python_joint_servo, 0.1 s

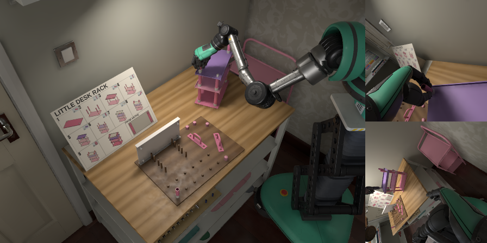R joints 8 55 -32 118 -81 56 -119, 306 -51 255, -49 86 -13, 64 26 -72, 96, tips 15 -12 123, 21 106 124, 4 106 125, -13 107 122, -28 104 102. L joints -4 44 27 98 5 -97 73, 341 646 244, 5 6 -100, 9 -99 -5, 7, tips 14 -35 124, 24 -56 126, 6 -57 125, -10 -43 56, -22 -42 51. Torso joints 381. Base. Camera -848 728 1152, 68 0 -74, 0 -100 -1
right.servo_j([0.146, 0.953, -0.556, 2.065, -1.412, 0.985, -2.085])
right.gripper.move(0.096)
right.move_thumb(0.015, -0.012, 0.123)
right.move_index(0.021, 0.106, 0.124)
right.move_middle(0.004, 0.106, 0.125)
right.move_ring(-0.013, 0.107, 0.122)
right.move_little(-0.028, 0.104, 0.102)
left.servo_j([-0.067, 0.773, 0.467, 1.705, 0.088, -1.696, 1.275])
left.gripper.move(0.007)
left.move_thumb(0.014, -0.035, 0.124)
left.move_index(0.024, -0.056, 0.126)
left.move_middle(0.006, -0.057, 0.125)
left.move_ring(-0.010, -0.043, 0.056)
left.move_little(-0.022, -0.042, 0.051)
torso.move(0.381)
base.move(0.000, 0.000, 0.000)

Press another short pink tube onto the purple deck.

left.servo_j([-0.069, 0.768, 0.463, 1.700, 0.084, -1.687, 1.278])
left.gripper.move(0.000)
left.move_thumb(0.018, -0.057, 0.116)
left.move_index(0.020, -0.041, 0.119)
left.move_middle(0.006, -0.050, 0.122)
left.move_little(-0.021, -0.042, 0.051)
